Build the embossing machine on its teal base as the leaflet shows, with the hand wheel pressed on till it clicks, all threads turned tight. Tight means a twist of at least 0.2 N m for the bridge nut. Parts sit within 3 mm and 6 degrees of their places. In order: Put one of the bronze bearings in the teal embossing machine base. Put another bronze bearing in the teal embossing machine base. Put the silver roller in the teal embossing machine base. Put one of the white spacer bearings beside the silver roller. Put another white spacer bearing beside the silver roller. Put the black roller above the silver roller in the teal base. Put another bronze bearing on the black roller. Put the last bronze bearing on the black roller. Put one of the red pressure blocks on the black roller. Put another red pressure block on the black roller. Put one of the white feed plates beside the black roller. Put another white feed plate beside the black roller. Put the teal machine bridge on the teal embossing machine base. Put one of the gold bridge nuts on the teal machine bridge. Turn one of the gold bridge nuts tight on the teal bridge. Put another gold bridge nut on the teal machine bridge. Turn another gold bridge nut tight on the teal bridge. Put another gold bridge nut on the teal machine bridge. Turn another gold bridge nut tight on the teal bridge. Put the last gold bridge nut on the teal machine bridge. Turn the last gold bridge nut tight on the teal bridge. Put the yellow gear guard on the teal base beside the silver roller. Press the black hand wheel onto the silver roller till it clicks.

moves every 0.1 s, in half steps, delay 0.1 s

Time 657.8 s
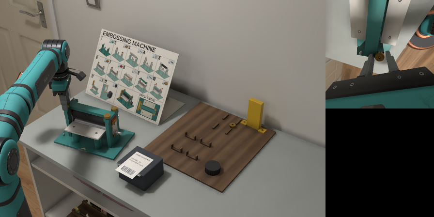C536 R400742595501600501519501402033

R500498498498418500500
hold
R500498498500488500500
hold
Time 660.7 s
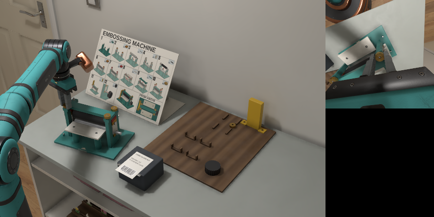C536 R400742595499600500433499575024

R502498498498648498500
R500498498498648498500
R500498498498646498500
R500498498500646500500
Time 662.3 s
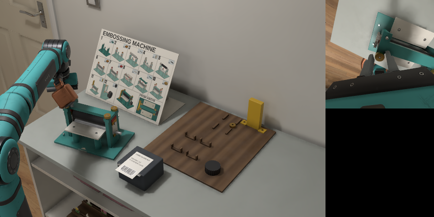C536 R401742596500600500599500513033

hold
R500494498
R500484500
R504472499
R518462500500502500500
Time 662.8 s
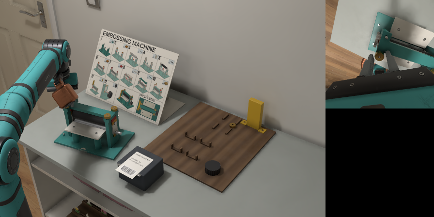C536 R401742595500600500599500513033

R541460501500506500500
R575468502500510500500
R606478503500512500500
R628488504500514500500
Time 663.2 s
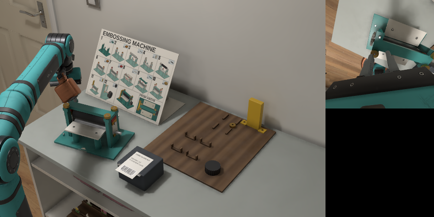C536 R408735596500600500600500509033

R640496505500514498500
R645502503500516498500
R647506502500516498500
R647508504500516498500
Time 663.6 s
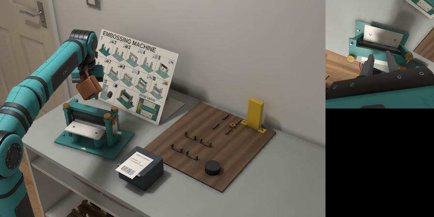C536 R427735597499600500600501502033

R647510504500516498500
R645512503500514498500
R645514503500514498500
R645516503500514498500
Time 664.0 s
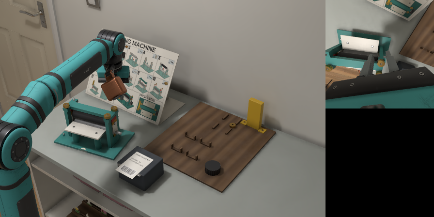C536 R454737598499600501600501493033

R644518505498516498500
R644520505498516498500
R644522505498516498500
R644524505500516498500
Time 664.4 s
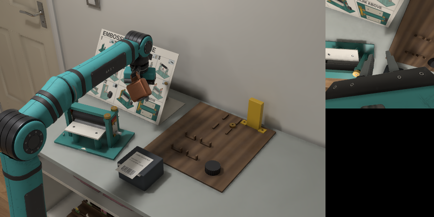C536 R478740599499600500599501484033

R643526503500516498500
R642526505500516498500
R640528505500516498500
R640530507500516498500
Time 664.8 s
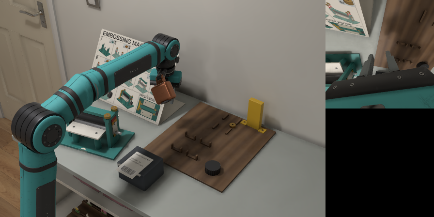C536 R501744600499600500597501476033

R640534505500516498500
R638536504500514498500
R638538504500514498500
R636542506500514498500
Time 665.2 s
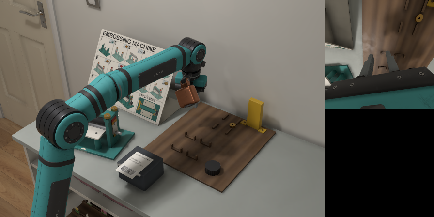C536 R521749601499600500595501468033

R634546505498516498500
R630554504498516498500
R624560503500516498500
R608566503500514498500
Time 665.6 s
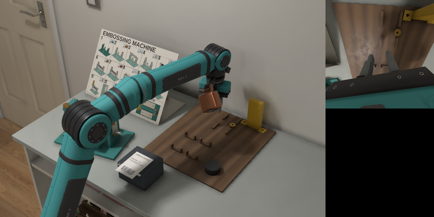C536 R546758602500600500591500460033

R585566503500512500500
R553558502500508500500
R527542500500506498500
R509522498500504498500
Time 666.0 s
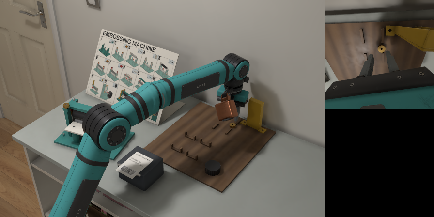C536 R560769603499600500589501454033

hold
hold
hold
R498498500
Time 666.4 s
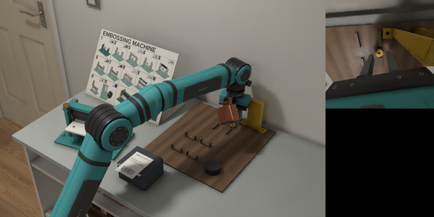C536 R561771603500600500588500453033

hold
hold
hold
R496496501
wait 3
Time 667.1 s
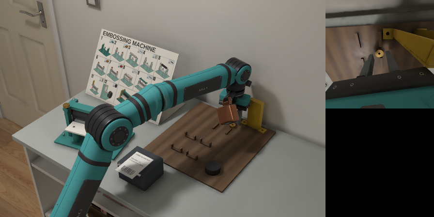C536 R561771603500600500588500453033

R498504498
R498512498
R498520498
R498522500
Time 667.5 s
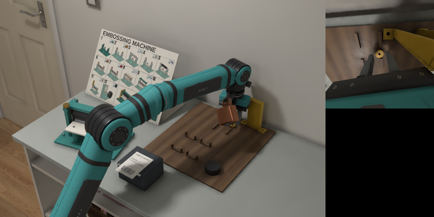C536 R561773603500600500588500453033

R496518499
R496514499
hold
hold
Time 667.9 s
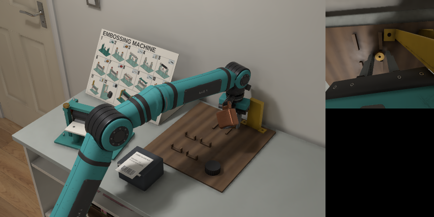C536 R561776603500600500588500453033

hold
hold
R498496500500500500467
hold
hold
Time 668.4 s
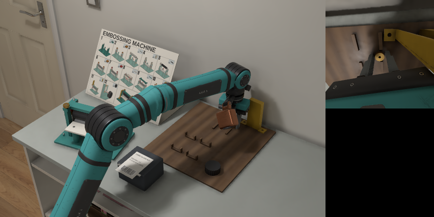C536 R561776603500600500588500453024

hold
R498490498
R498480498500498500500
R492458498500484500500
R482432500500458500500
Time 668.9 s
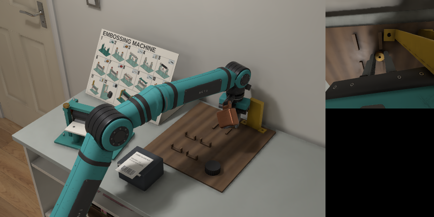C536 R561774603500600500589500454023

R461410500500432500500
R434400500500412500500
R410400500500402500500
R391408500500396500500
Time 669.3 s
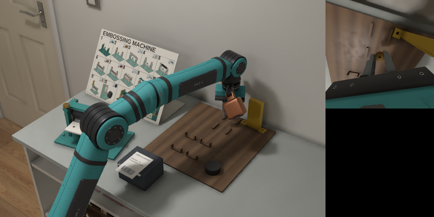C536 R552760603500600500600500497023

R381420502500394500500
R372430502500392500500
R369440502502392500500
R364444503502392500500
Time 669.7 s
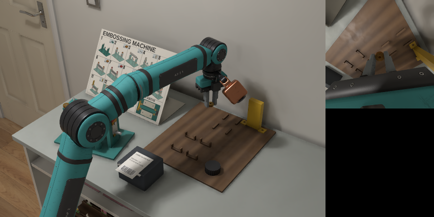C536 R532748604500600499584500555023

R362450502502392500500
R360456502500392500500
R358460501500392500500
R358464501500392500500
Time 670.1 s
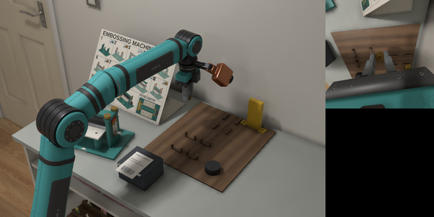C536 R513742604500600500544500590023

R358466501500394500500
R358468501502394502500
R358472501502392502500
R356474501500392502500
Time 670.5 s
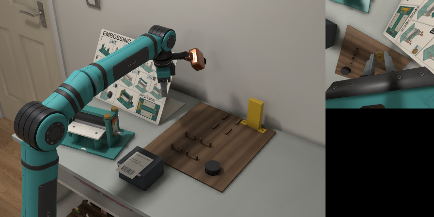C536 R487736605501600500477500597023

R356476501500392502500
R356478503500392502500
R356482503502392502500
R356484503502392502500
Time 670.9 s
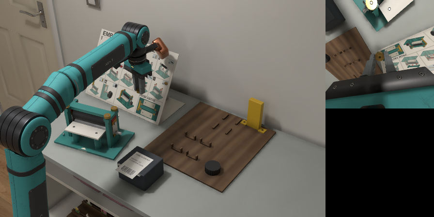C536 R467733605501600499430501571023

R356486503502394502500
R356488503502394502500
R356492503500392502500
R356494503500392502500
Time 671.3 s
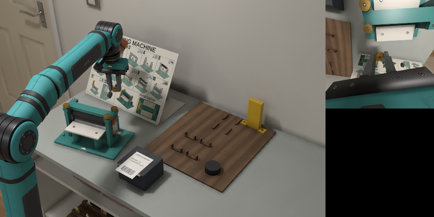C536 R444732606501600500402501518023

R356498503500392502500
R356504501500394502500
R365510501500398502500
R379520502500408502500
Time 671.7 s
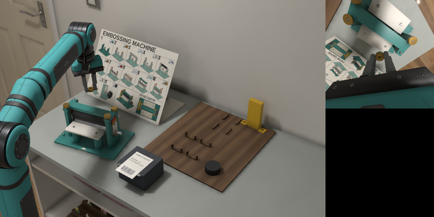C536 R418732606501600500413501451023

R407524502502426502500
R442528502502450502500
R471524500500474502500
R490516500500490502500
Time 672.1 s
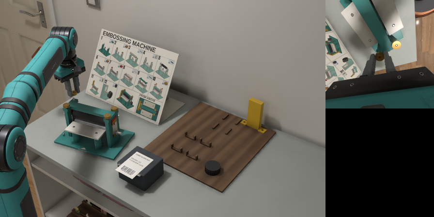C536 R406736607501600500433501425023

hold
hold
R500498498500498500500
hold
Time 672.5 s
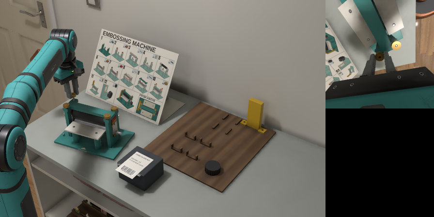C536 R405738607500600500435500424023

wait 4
R501496496
R503496497
hold
hold
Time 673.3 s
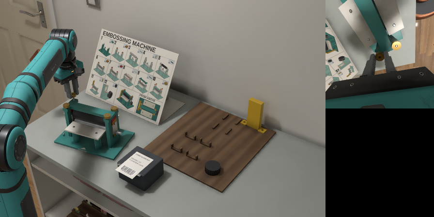C536 R406738607500600500436500423023

hold
R498502498
R498504498
R498506498
R500506498
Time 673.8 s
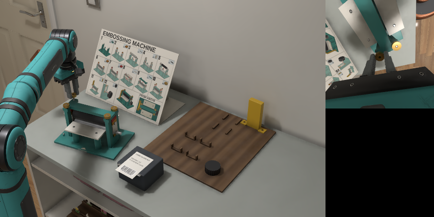C536 R406738607500600500436500423023

R500508498
R500508498
R500510498
R500510498502508500500
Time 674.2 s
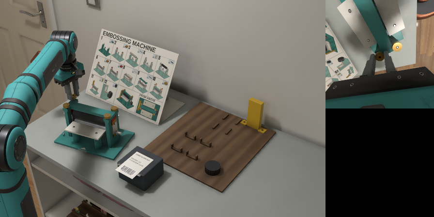C536 R406740607500600500436500423023

R500508498502546500500
R500504498502590500500
R500500498500624500500
R500500498500640500500
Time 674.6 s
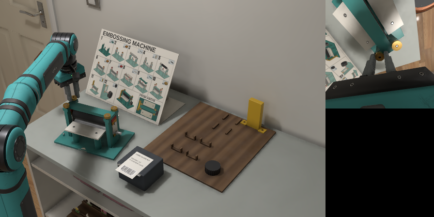C536 R406741607500600500416500445023

R500500498500644498500
R500500498500646498500
R500500498500646498500
R500500498500646498500
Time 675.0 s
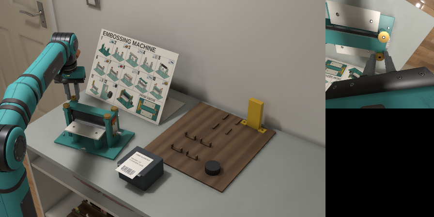C536 R406741607500600500403500523023

R500500498500646498500
R500500498500646498500
R500500498500646498500
R500500498500646498500
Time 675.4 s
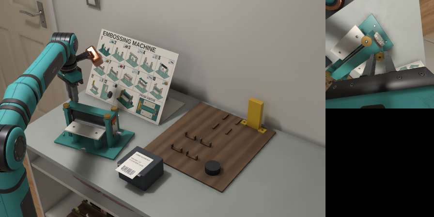C536 R406741607500600500452500588023

R500500498500646498500
R500500498498646500500
R500500498498646500500
R500500498500646500500
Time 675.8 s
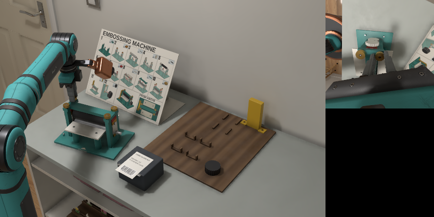C536 R406741607500600500532500595023

R500500498500646500500
R500500498500646500500
R500500498500636500500
R500500498500596500500
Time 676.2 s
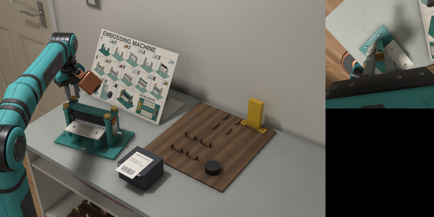C536 R406741607500600500587500549023

hold
hold
hold
hold
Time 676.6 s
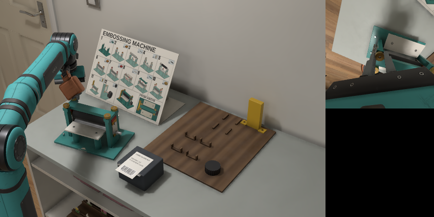C536 R406741607500600500600500510023

R500500498500500500510
R500500498500500500509
hold
R501496496500472500500
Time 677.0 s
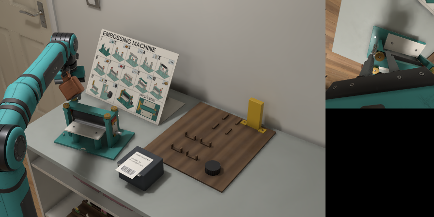C536 R406742607500600500600500509032

R501496496500428500500
R500496498500388500500
R500496498500368502500
R498498498500360502500
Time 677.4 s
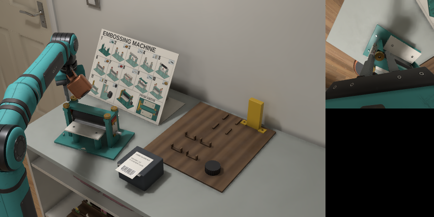C536 R406741607500600500592500539032

R498498498500358500500
R498498498502358500500
R500498498502358500500
R500498498502358500500
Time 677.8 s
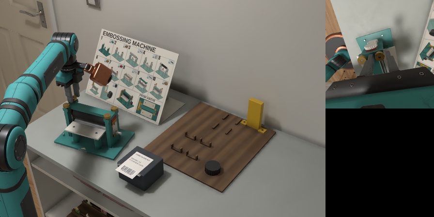C536 R406741607500600499536501593032

R500498498502358500500
R500498498502358500500
R500496498500358500500
R500496498500358500500
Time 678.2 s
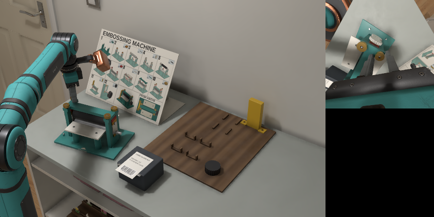C536 R406741607500600499458500591032

R500498498500358500500
R500498498502358500500
R500498498502358502500
R500498498500358502500
